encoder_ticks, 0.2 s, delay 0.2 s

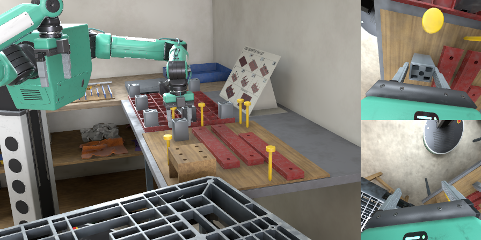R joints 123 85 -85 133 -60 115 -125, 327 -386 337, 0 0 -100, 0 100 0, 110. L joints 82 25 -90 99 82 -88 15, 559 47 73, 0 0 -100, 86 51 0, 65. Torso joints 641. Base. Camera 1043 -1464 576, -29 91 -29, 96 29 -4
3447,3011,1081,3557,1362,3352,624,110,2984,2329,1021,3176,2986,1049,2218,65,641,0,0,2048

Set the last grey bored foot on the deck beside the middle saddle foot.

3447,3011,1081,3557,1362,3352,624,110,2984,2328,1021,3173,2987,1048,2216,46,641,0,0,2048
